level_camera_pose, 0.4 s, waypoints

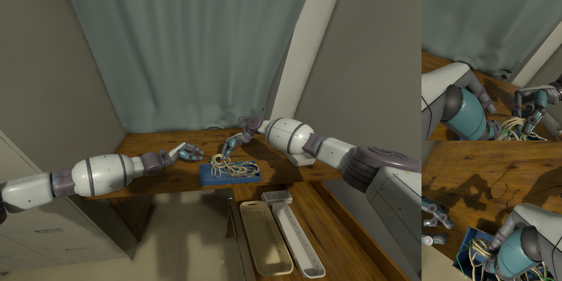R 71 533 584, -52 52 -68, -37 58 73, 0, tips 22 46 154, 27 64 155, 9 56 79. L -57 511 578, 93 37 2, -2 10 -100, 5, tips 22 -40 153, 24 -76 155, 9 -55 93. Base. Head 0 36. Camera 750, 0 58 81, 100 0 0
R518633396448552432463558573000t500500500i500500500m500500500 L486628394593537502498510400005t500500500i500500500m500500500 B500500500 E500500

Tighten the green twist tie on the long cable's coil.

Rt501516494i502485494 L486628394593537503501505400008t500504500i500497499
